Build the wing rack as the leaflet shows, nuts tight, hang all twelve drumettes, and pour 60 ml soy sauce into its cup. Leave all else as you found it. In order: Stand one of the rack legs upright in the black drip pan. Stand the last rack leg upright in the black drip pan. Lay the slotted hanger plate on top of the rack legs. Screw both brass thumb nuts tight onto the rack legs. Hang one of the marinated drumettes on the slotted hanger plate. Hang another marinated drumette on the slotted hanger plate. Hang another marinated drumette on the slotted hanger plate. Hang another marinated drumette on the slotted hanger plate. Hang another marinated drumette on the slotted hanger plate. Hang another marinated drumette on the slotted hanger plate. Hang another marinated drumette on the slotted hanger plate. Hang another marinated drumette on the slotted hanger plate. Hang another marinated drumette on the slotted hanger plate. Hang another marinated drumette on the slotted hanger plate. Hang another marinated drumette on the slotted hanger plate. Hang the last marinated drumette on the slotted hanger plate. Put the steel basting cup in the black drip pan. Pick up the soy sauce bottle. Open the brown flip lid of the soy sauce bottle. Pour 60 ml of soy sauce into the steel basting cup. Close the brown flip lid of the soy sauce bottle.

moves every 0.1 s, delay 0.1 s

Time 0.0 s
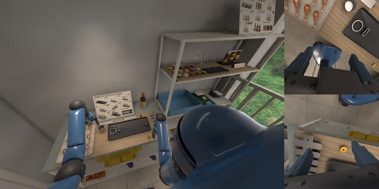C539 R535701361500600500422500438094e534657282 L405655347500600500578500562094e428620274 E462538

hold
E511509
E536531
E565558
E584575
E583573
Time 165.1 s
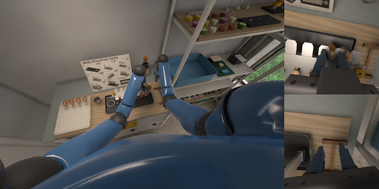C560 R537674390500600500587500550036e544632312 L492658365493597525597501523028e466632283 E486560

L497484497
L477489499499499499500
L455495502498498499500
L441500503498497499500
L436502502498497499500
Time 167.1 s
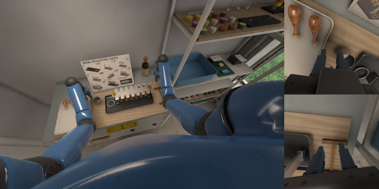C560 R537674390500600500587500550036e544632312 L379685345500600501587499548028e419636275 E486560

L473515488498498500500
L487507494
hold
hold
hold
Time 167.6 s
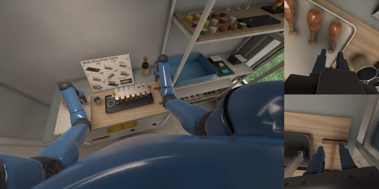C560 R537674390500600500587500550036e544632312 L371689341500600500587500550028e415635275 E486560

L500512500500499501500
L500525500
L500525500500499500500
L500518500
L500509500
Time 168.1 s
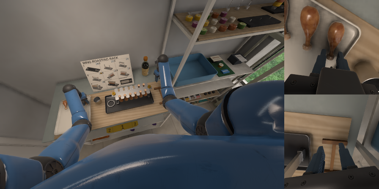C560 R537674390500600500587500550036e544632312 L372698341500600499586501551028e416635275 E486560

hold
hold
L500500499500500500490
hold
hold
hold
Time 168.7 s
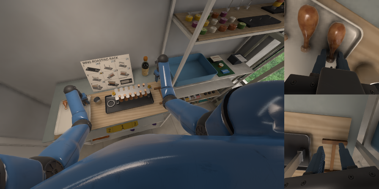C560 R537674390500600500587500550036e544632312 L371699341500600500586501551022e416635275 E486560

hold
hold
L499494502
L498487504500500500496
L495476508501500500509
L493468511
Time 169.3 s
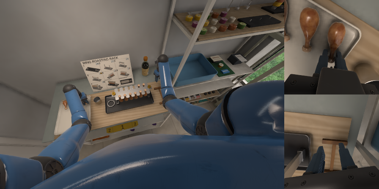C560 R537674390500600500587500550036e544632312 L370694343500600500586500551020e415633276 E486560

L493463512500500500500
L495462513
L507459515502501501500
L523457516504503502509
L540461518506504503500
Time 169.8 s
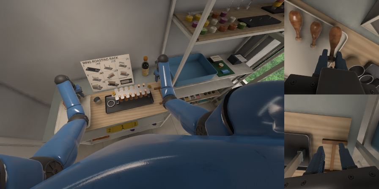C560 R538674390500600500587500550036e544632312 L371674350498600502586500550021e415630282 E486560

L553469519508505503500
L560479519509506503500
L563487519510506503500
L564493519509505503500
L565496517509505503500
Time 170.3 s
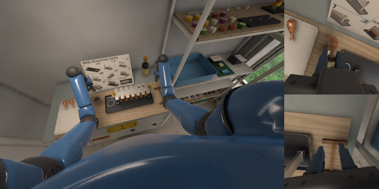C560 R537674390500600500587500550036e544632312 L401661360493598519591499541021e430636279 E486560

L565497516509506503500
L566497516508505503500
L566496515508505503500
L566496513508505503500
L565497511507505502500
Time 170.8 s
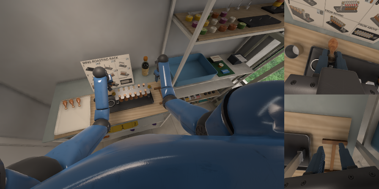C560 R537674390500600500587500550036e544632312 L438660369489593535595499532021e445639276 E486560

L566497510507504502500
L566497508507504502500
L564498506506504502500
L551499504505503502500
L535500502503502501500
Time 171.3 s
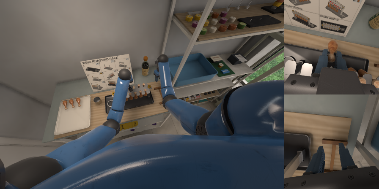C560 R537674390500600500587500550036e544632312 L473658374488588546597500525021e459638276 E486560

L518500500502501500500
hold
hold
hold
hold
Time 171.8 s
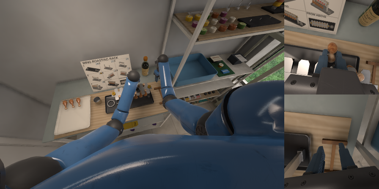C560 R537674390500600500587500550036e544632312 L480659374488586549597500524021e461638276 E486560

hold
L502500488
L504501477500501500500
L505501474
L505501478499500500510
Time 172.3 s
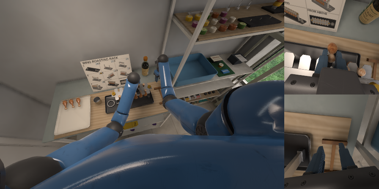C560 R537674390500600499587500550036e544632312 L481659367488586549597500523021e460641270 E486560

L503501487499500500507
L501501496500500500500
hold
hold
L500499500
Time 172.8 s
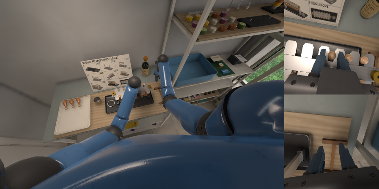C560 R537674390500600500587500550036e544632312 L482659363488587549597500523028e459642268 E486560

hold
hold
hold
hold
hold
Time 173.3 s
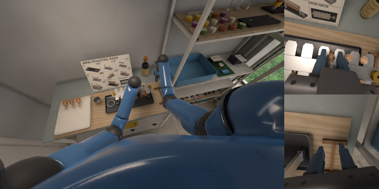C560 R537674390500600500587500550036e544632312 L482659363488587549597500523028e459642268 E486560

hold
hold
hold
L501494498
L501489495
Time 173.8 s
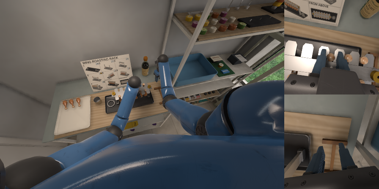C560 R537674390500600500587500550036e544632312 L482659363488587549597500523028e460642268 E486560

L501486494
L498485493499500500500
L479484491497498499500
L457486489494497498500
L442494490492497497500
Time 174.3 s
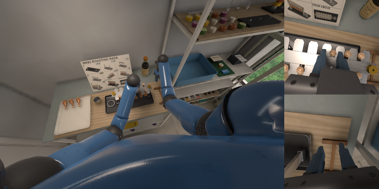C560 R537674390500600500587500550036e543632312 L476651359488588546597500525028e456642269 E486560

L435502492492497497500
L434508493492497498500
L436513493493497498500
L437517494493497498500
L438519494493497498500
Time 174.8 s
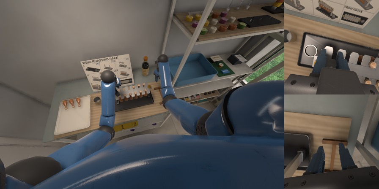C560 R537674390500600500587500550036e544632312 L441655355491594532595498530028e444643269 E486560

L438521494494497498500
L438523493494497498500
L439524492493497498500
L440525491494497499500
L441526489494497499500
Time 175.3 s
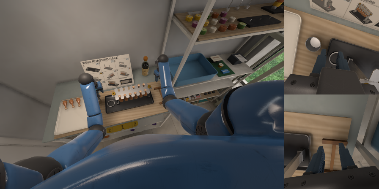C560 R537674390500600500587500550036e544632312 L404669351495598518593498536028e431641270 E486560

L441526488494497498500
L442525486493497498500
L442525484493497499500
L442525483494498499500
L444523482494498499500
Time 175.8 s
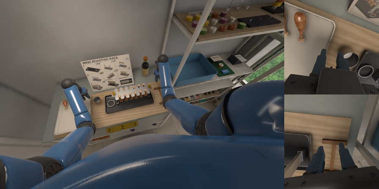C560 R537674390500600500587500550036e544632312 L375682344498600507592499540028e416636274 E486560

L455517484495498499500
L469510489497498499500
L485504495498499500500
hold
L501499500
